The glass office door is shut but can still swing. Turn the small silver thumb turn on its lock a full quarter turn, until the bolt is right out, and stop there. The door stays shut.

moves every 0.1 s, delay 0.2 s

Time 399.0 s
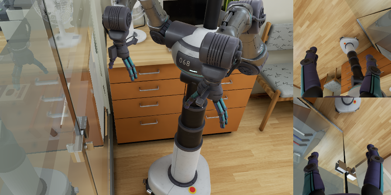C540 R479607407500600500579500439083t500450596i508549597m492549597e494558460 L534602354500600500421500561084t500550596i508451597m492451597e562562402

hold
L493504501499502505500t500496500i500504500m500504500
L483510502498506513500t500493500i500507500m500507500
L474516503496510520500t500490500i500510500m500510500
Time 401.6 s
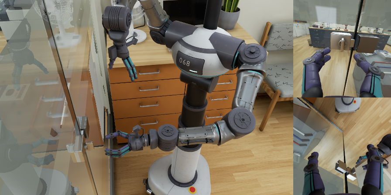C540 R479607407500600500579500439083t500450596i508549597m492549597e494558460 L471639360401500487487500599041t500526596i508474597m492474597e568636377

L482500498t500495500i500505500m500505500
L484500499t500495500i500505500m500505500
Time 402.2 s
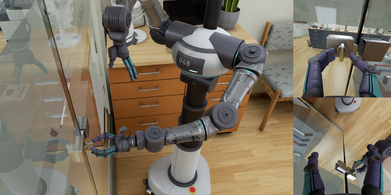C540 R479607407500600500579500439083t500450596i508549597m492549597e494558460 L461639359401500487487500599022t500517596i508484597m492484597e555635384

Lt500495500i500506500m500506500
Lt500495500i500506500m500506500
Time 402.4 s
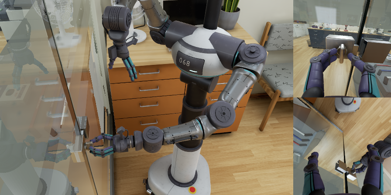C540 R479607407500600500579500439083t500450596i508549597m492549597e494558460 L460639359401499487487500599016t500514596i508487597m492487597e554634385

Lt500495500i500506500m500506500
Lt500495500i500506499m500506499
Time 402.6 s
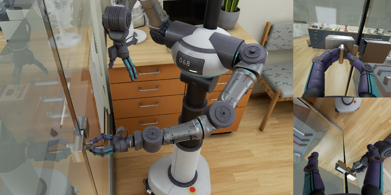C540 R479607407500600500579500439083t500450596i508549597m492549597e494558460 L460639359401499487487500599010t500511596i508490597m492490597e554634385

Lt500495500i500501499m500501499
Lt500495497i500506497m500506497
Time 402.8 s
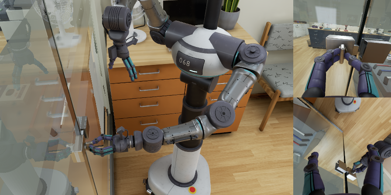C540 R479608407500600500579500439083t500450596i508549597m492549597e494558460 L460639359401500487487500599006t500509596i508492598m492492598e554634385

Lt500483490i500516492m500516492
Lt500475480i500524485m500524485
L500499501t500473477i500526483m500526483
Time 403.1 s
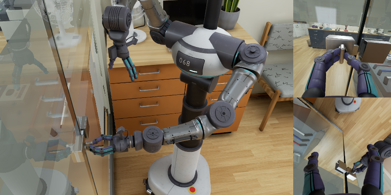C540 R479608407500600500579500439083t500450596i508549597m492549597e494558460 L460639359401500487487500599004t500507596i508492597m492492597e554634385

hold
Lt500474479
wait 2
L500499501
L499499501502501500500
L499499501511501501500
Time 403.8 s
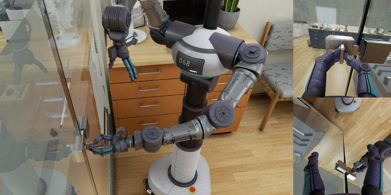C540 R479608407500600500579500439083t500450596i508549597m492549597e494558460 L460639359401500487487500599002t500506595i508493597m492493597e554634385

L499499501522500503500
L499499501535500505500
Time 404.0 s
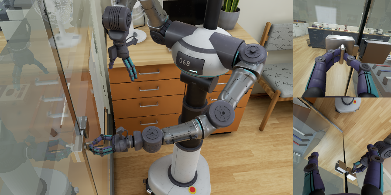C540 R479607407500600500579500439083t500450596i508549597m492549597e494558460 L460639359401500487487497599002t500506595i508493597m492493597e554634385

L500499501545501507500
L500499501551501507500
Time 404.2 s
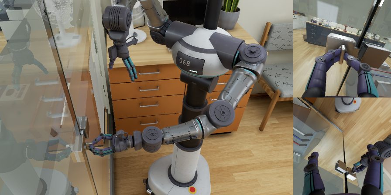C540 R479607407500600500579500439083t500450596i508549597m492549597e494558460 L460639359401500487488469594002t500506595i508494596m492493597e554633384

L499499501553500507500
L499499501554500507500
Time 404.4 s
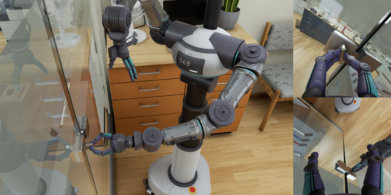C540 R479608407500600500579500439083t500450596i508549597m492549597e494558460 L460639359401499488491436577002t500506595i508494596m492493597e554633384

L499499501553501507500
L499499501549501507500
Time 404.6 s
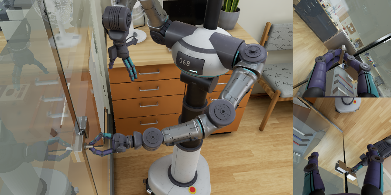C540 R479607407500600500579500439083t500450596i508549597m492549597e494558460 L460639359401499487493417555002t500506595i508494596m492492597e554633384

L499499501544500506500
L499499501535500505500
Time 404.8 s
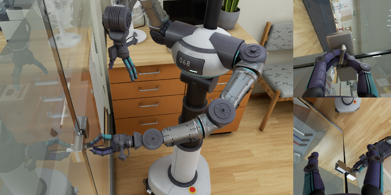C540 R479607407500600500579500439083t500450596i508549597m492549597e494558460 L460639359401499487498402519002t500506595i508494596m492493597e554632383

L499499501525500504500
L499499501513500502500i500523485m500527482
